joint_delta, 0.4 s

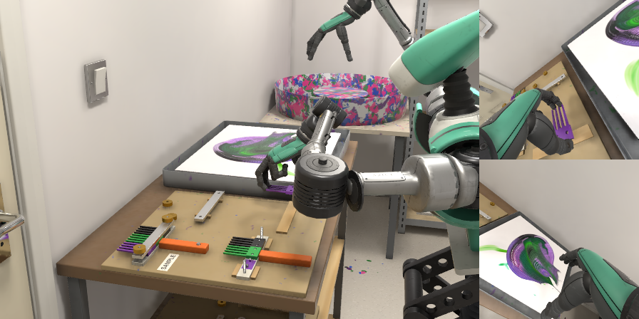R joints 159 81 -92 98 95 -105 18, 423 -421 333, 0 0 -100, 100 0 0, 96, tips 15 -12 123, 21 106 124, 4 106 125, -13 107 122, -28 104 102. L joints 104 29 -79 120 57 -102 90, 479 9 73, 0 0 -100, -99 -11 0, 68, tips 15 -5 124, 24 -86 125, 5 -89 125, -10 -41 59, -21 -40 54. Torso joints 153. Base. Camera 243 1273 577, 25 -91 -32, -96 -26 0

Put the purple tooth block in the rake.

R501499501499500499499500 L475695539580518556398485t501487500i499507500m501507499r500499498l500499498 B500500500
